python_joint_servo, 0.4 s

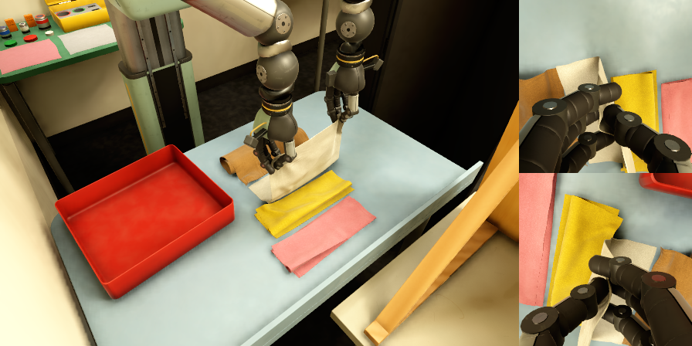R joints 105 1 -128 88 -53 16 -23, 524 1 158, 0 0 -100, -94 -34 0, 0, tips 0 -6 145, 23 -4 145, 0 9 149, -23 -4 145. L joints 107 36 -125 106 -64 5 -37, 510 227 182, 0 5 -100, 97 -24 -1, 0, tips 0 7 145, 23 4 144, 0 -9 150, -23 4 144. Torso joints 820. Base. Camera 984 -375 714, -58 41 -70, 60 80 -2
right.servo_j([1.824, 0.018, -2.233, 1.537, -0.923, 0.271, -0.395])
right.gripper.move(0.000)
right.move_thumb(0.000, -0.006, 0.145)
right.move_index(0.023, -0.004, 0.145)
right.move_middle(0.000, 0.009, 0.149)
right.move_ring(-0.023, -0.004, 0.145)
left.servo_j([1.861, 0.628, -2.190, 1.845, -1.122, 0.083, -0.642])
left.gripper.move(0.000)
left.move_thumb(0.000, 0.007, 0.145)
left.move_index(0.023, 0.004, 0.144)
left.move_middle(0.000, -0.009, 0.150)
left.move_ring(-0.023, 0.004, 0.144)
torso.move(0.820)
base.move(0.000, 0.000, 0.000)

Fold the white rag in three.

right.servo_j([1.822, 0.036, -2.215, 1.625, -0.928, 0.216, -0.341])
right.move_thumb(0.000, 0.004, 0.140)
right.move_middle(0.000, -0.003, 0.144)
right.move_ring(-0.023, -0.005, 0.145)
left.servo_j([1.837, 0.652, -2.193, 1.922, -1.118, 0.023, -0.578])
left.move_thumb(0.000, -0.003, 0.140)
left.move_index(0.023, 0.003, 0.144)
left.move_middle(0.000, 0.005, 0.144)
